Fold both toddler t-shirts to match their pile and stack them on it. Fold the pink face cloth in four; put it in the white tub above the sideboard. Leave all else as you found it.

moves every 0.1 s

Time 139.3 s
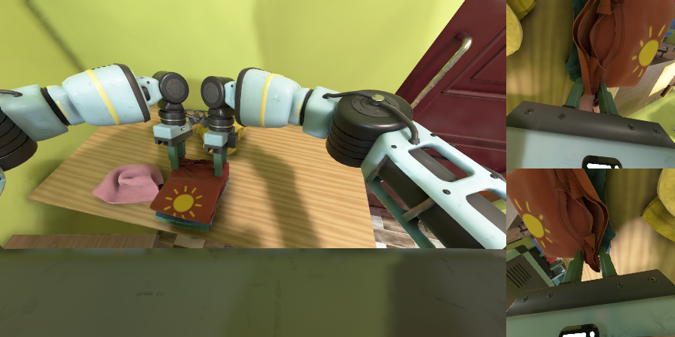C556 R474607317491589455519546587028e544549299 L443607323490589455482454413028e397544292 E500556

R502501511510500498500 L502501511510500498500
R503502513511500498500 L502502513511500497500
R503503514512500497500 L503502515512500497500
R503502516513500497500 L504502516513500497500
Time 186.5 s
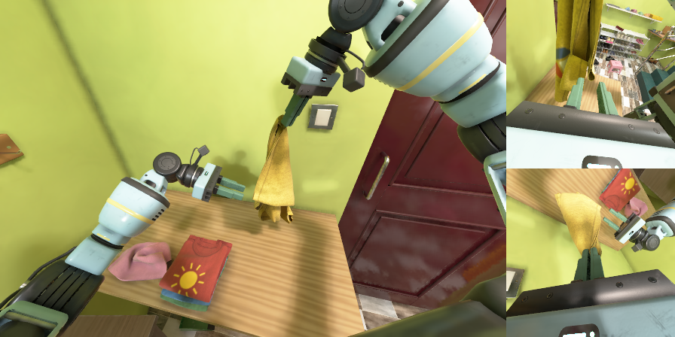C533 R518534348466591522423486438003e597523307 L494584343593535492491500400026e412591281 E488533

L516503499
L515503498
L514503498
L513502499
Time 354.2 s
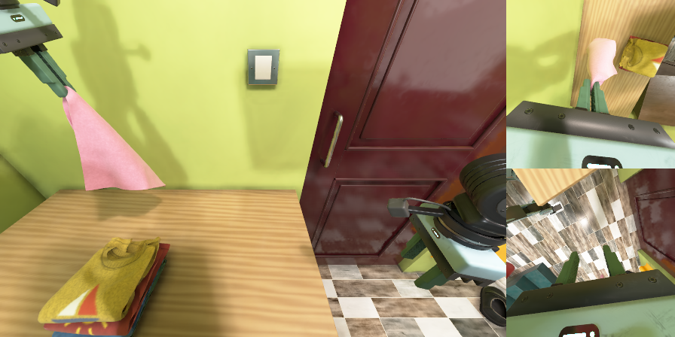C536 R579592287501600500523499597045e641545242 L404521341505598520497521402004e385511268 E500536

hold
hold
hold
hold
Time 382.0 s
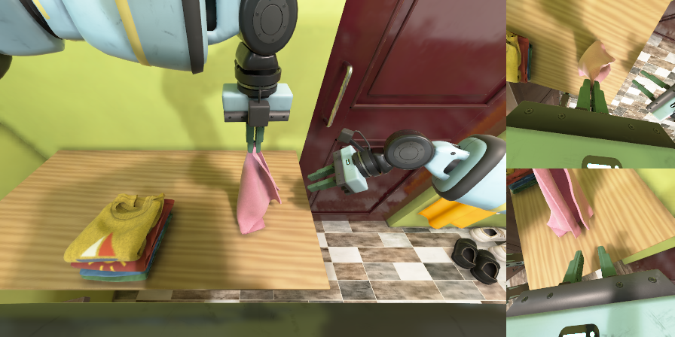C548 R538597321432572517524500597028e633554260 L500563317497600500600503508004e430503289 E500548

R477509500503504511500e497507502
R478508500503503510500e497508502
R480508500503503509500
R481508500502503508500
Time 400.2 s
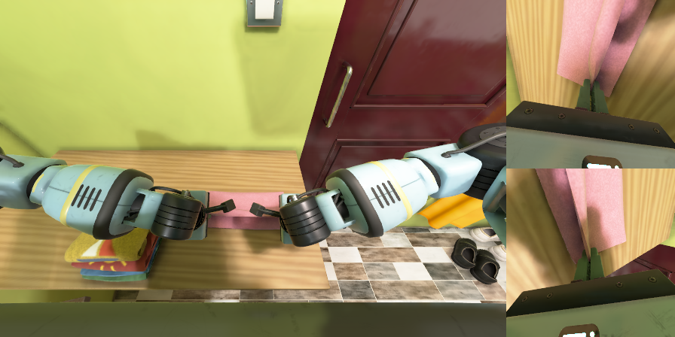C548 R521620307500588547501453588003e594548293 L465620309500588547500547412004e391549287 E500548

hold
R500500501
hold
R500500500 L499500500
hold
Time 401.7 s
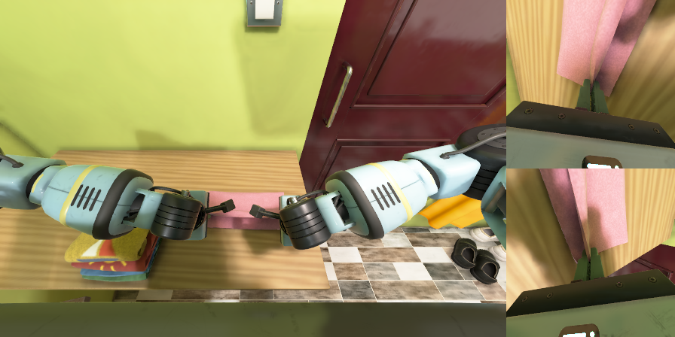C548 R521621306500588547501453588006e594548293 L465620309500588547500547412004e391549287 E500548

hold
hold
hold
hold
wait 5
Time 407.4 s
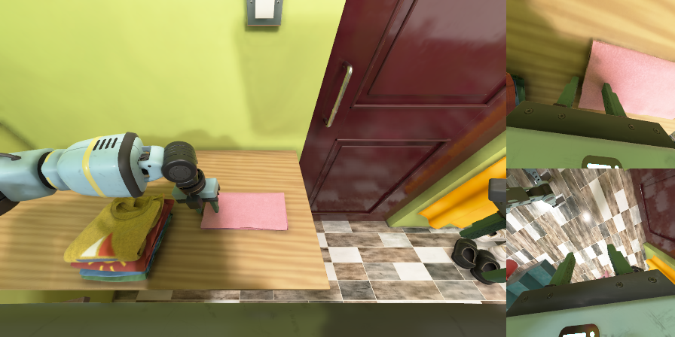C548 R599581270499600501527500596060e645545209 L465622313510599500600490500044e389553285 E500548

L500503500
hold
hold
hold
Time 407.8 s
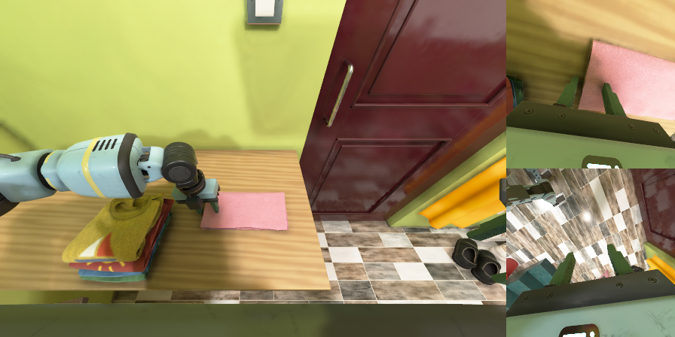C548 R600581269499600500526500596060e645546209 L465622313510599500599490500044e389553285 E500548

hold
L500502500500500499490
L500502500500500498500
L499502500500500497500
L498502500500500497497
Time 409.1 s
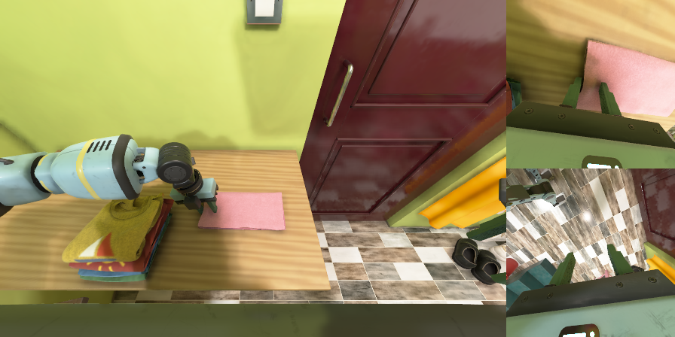C548 R600581269499600500526500596060e645546209 L465622313515599500599485500034e387554283 E500548

L499502500500500498500
L500502500500500497500
L499502499499500497500
Le498498497
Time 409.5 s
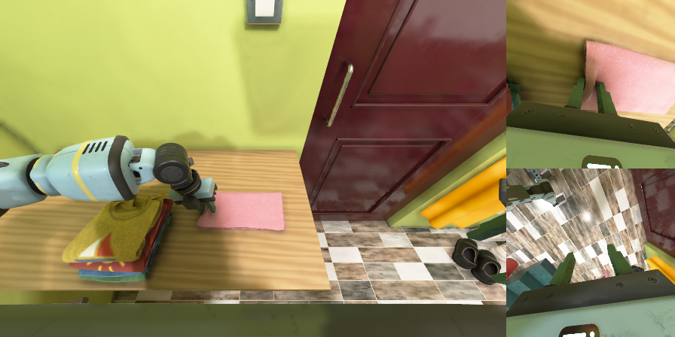C548 R600581269499600500526500596060e645546209 L465622313519598500598481500024e385554282 E500548

Re500499501
hold
hold
L500503500500500499492
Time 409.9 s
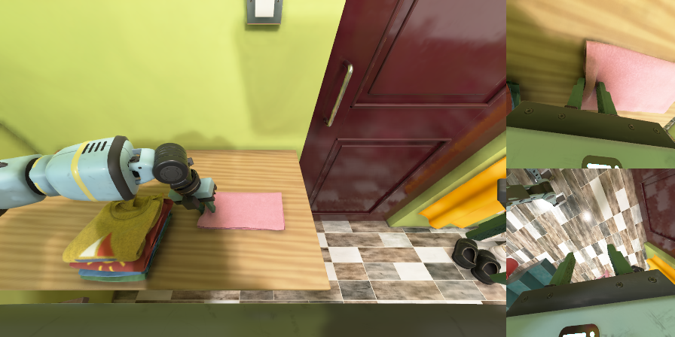C548 R600581269499600500526500596060e645546209 L465622313519598500598481500024e385554282 E500548

L500503499500500498500
L500503499500500498500
L499502500499500498500
hold
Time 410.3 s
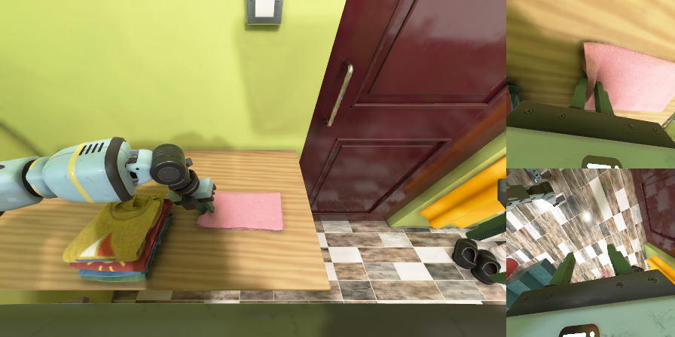C548 R600581269499600500526500596060e645546209 L465622313523597500597477500016e384555281 E500548

hold
L499503500500500500492
L499503500500500500492
L499503499500500501495
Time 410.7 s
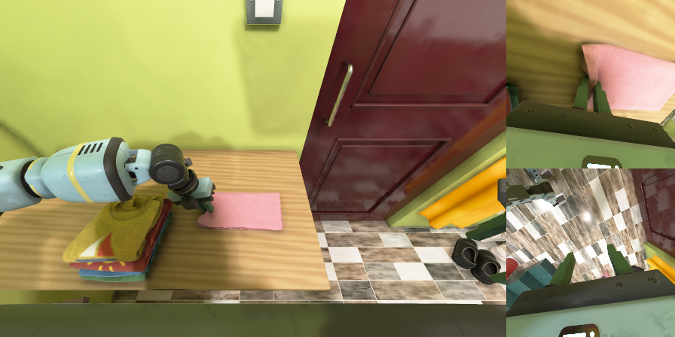C548 R600581269499600500526500596060e645546209 L465622313524597500597476500011e383555280 E500548

L499503499500500501495
L498504500500500501495
L498504500
hold
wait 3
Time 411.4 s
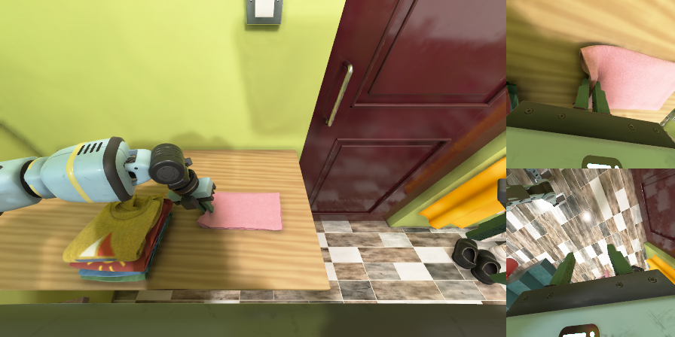C548 R600581269499600500526500596060e645546209 L465622313524597500597476499008e383555280 E500548

L499500499499500502500
L500495499499500504500
L502492500500500504500
R500500500 L504489500500500504500
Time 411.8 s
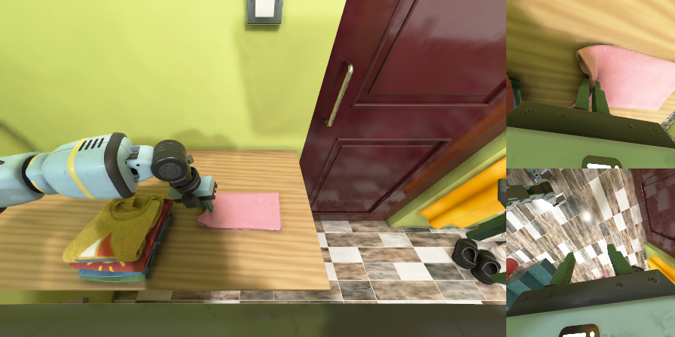C548 R600581269499600500526500596060e645546209 L466619313519598500598481499007e385553282 E500548

L506487500500500504500
L507486501500500505500e510488508
Re500501501 L508485501500500505500e513487509
L509485500500500505500e514488510
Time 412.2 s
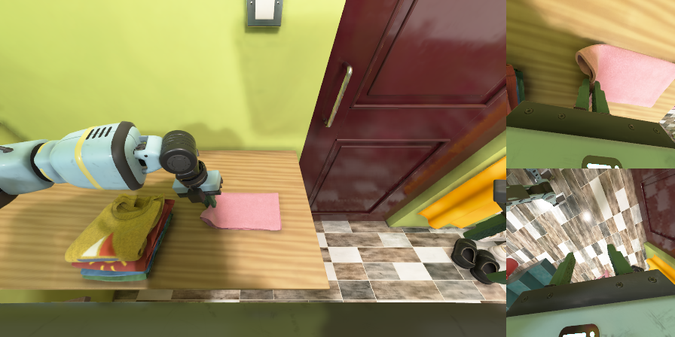C548 R600582270499600500526500596060e645547209 L468615313513599500599487499007e390550286 E500548

L510486500500500506500
L511485500500500506500
L513485500500500506500
L514488500500500507500
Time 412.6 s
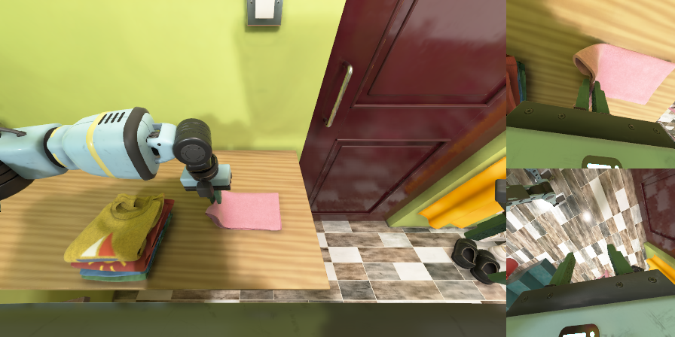C548 R600582269499600500526500596060e645547209 L473608313505600500600495499007e397545290 E500548

L515490500500500507500
L516491500500500508500
L518491500500500508500
L519492500500500508500
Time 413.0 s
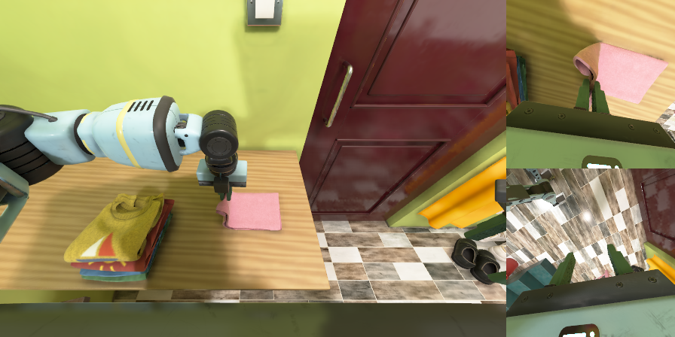C548 R600582269499600500526500596060e645547209 L481604313493600500600507499007e409542295 E500548

L519494500500500508500
L520496500500500508500e534491508
L520499500500500508500
L519502500500500508500
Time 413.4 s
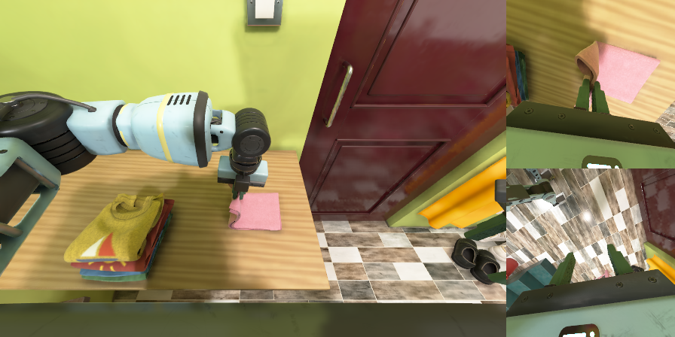C548 R600582269499600500526500596060e645547209 L490602313482598500598518500007e423539299 E500548

L519503500500500508500
L518504500500500508500
L517506500501500508500
L517507500501500508500
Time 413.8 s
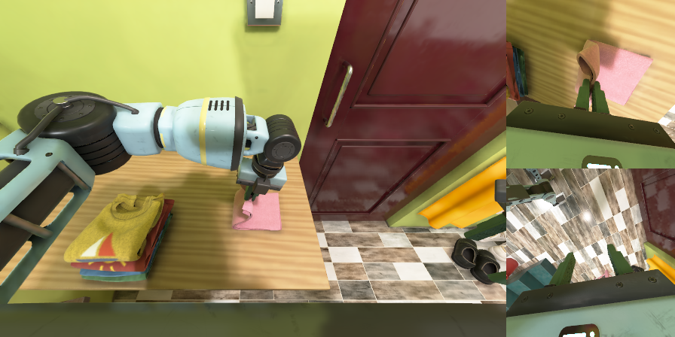C548 R600582269499600500526500596060e645547209 L498605313470595500595530500007e437539300 E500548

L516507500500500507500
L515508500500500507500
L513510500500500506500
L512511500500500506500
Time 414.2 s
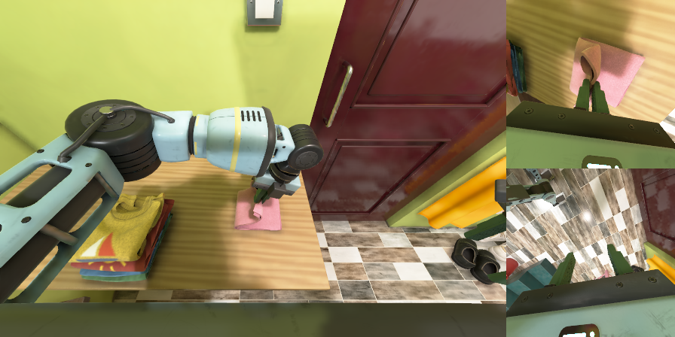C548 R600582269499600500526500596060e645547209 L504608313462592500592538500006e449542299 E500548

L511512500500500505500
L510513500500501505500
L508512500501501504500
L507511500501500504500
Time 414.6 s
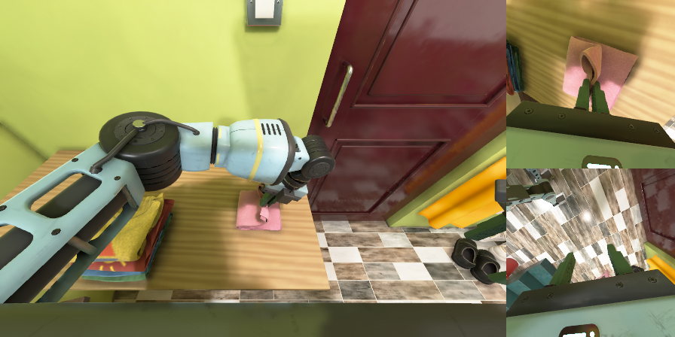C548 R600582269499600500526500596060e645547209 L508614313456590500590544500006e458546297 E500548

L506512500500500503500
L506511500500500502500
L503506500e508502498
L501502500500500501500e502498498
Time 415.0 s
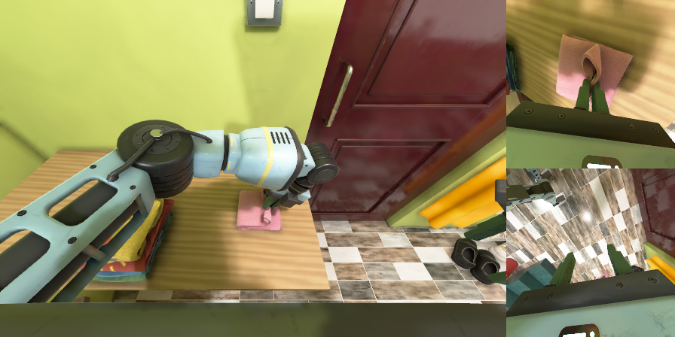C548 R600582269499600500526500596060e645547209 L510617313453589500589547500006e463548295 E500548

Le501498499
hold
hold
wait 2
L501501500
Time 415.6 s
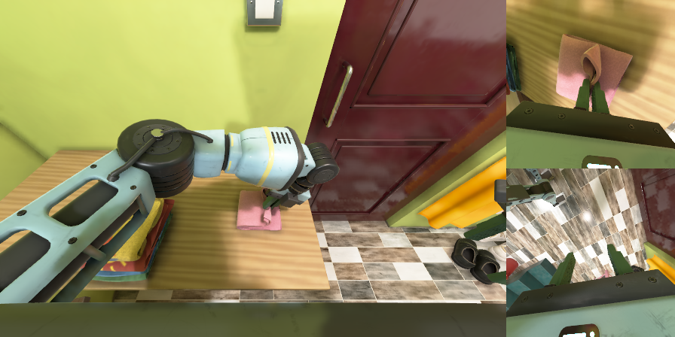C548 R600582269499600500526500596060e645547209 L510617313453588500588547500006e463548295 E500548

L503503500
L503504499
L503503500
L502502500
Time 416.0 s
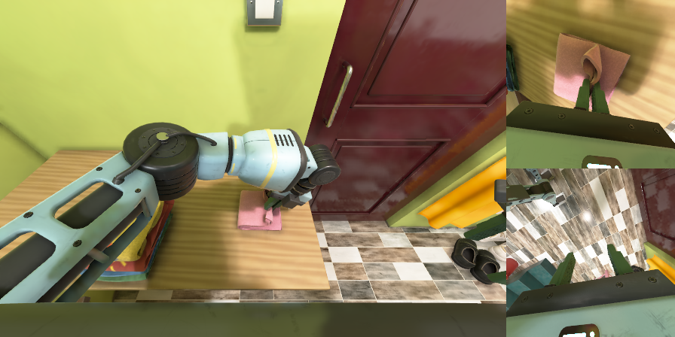C548 R600582269499600500526500596060e645547209 L511619313453588500588547500006e465549295 E500548

hold
hold
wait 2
L500500500500500500515
hold
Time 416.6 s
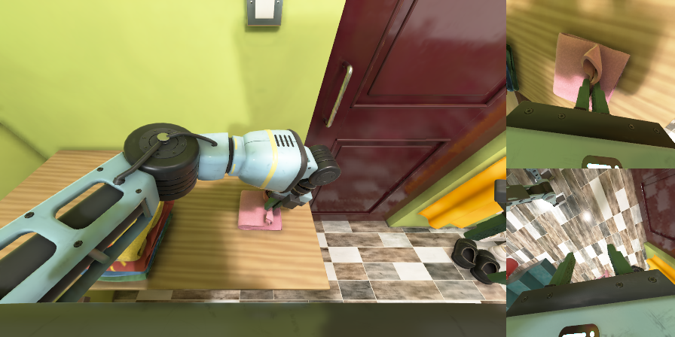C548 R600582269499600500526500596060e645547209 L511619313453589500589547500015e465549295 E500548

hold
hold
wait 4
L502501500500500499500
L505502500500500497500
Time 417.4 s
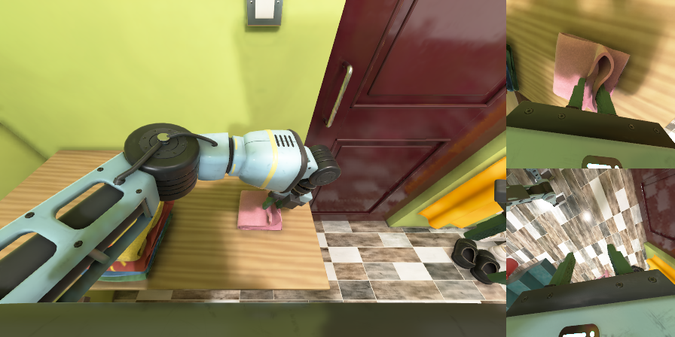C548 R600582269499600500526500596060e645547209 L512619313454589500589546500021e465549295 E500548

L506502500500500496500
L507501500500500496500
L508501500500500496500
L509501500500500495500
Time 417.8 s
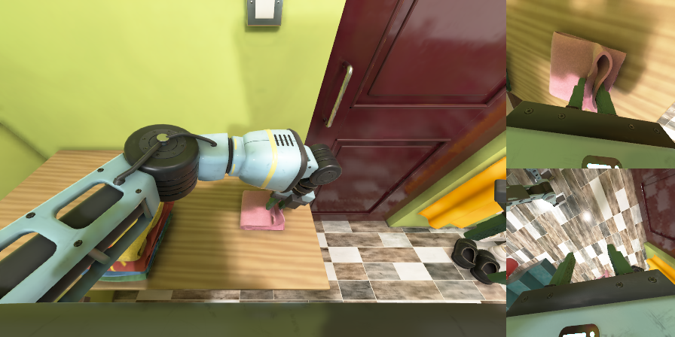C548 R600582269499600500526500596060e645547209 L515620313459591500591541500021e465550295 E500548

L509501500500500494500
L509500500500500494500
L510500500500500493500
L510500500500500493500
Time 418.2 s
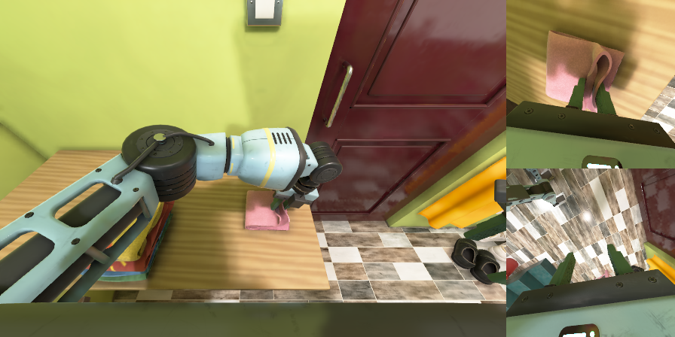C548 R600582269499600500526500596060e645547209 L519620313467595500595533500022e464550295 E500548

L510499500500500494500
L510497500500500495500
L509494500500500495500
L507490500500500496500
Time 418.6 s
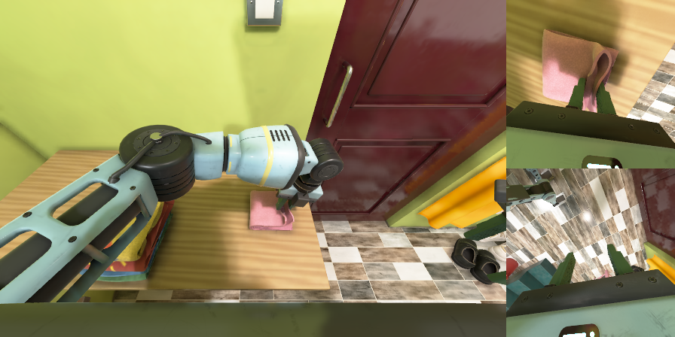C548 R600582269499600500526500596060e645547209 L523618313475597500597525500022e463550295 E500548

L503488500500500497500
L500489500500500497500e495491503
L497489500
L496489500500500498500
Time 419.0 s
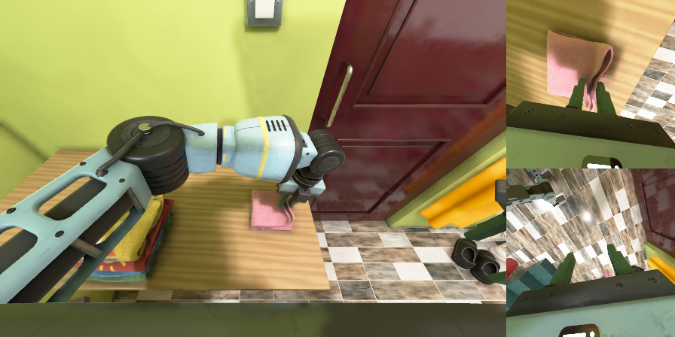C548 R600582269499600500526500596060e645547209 L523613313479598500598521500021e460547296 E500548

L495490500
L495491500500500499500
L497495500
hold
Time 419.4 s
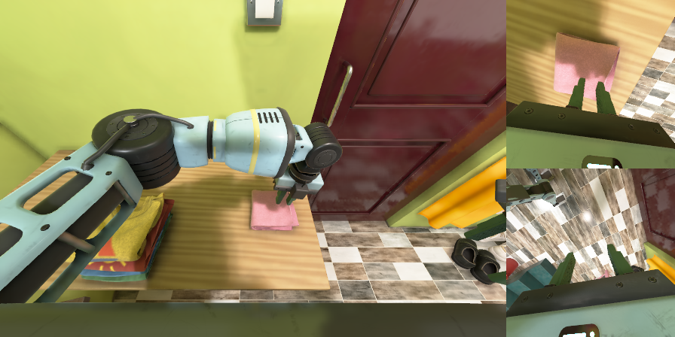C548 R600582269499600500526500596060e645547209 L522610313481598500598519500021e457545297 E500548

hold
hold
R500501503499502502500 L498500500500500499519
R499503506498505505500 L497500501
R498504508498506507500 L497500501
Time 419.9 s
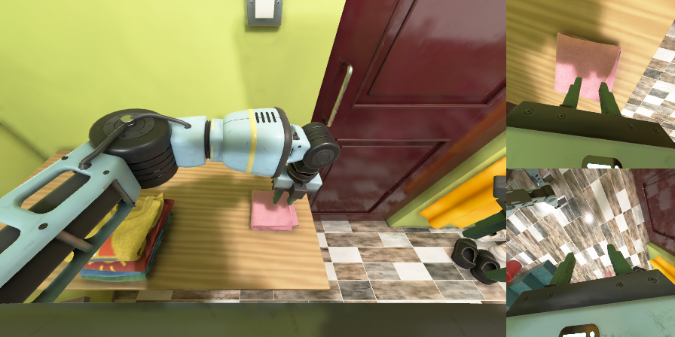C548 R600582271496600499530503595060e645547210 L521610313482598500598518500040e456545298 E500548

R499505509498506508500 L497500500500500499500
R499505509497507508500 L497500500
R498505509497507508500 L496501501500500499500
R497505510497507509500 L496501501499500498500
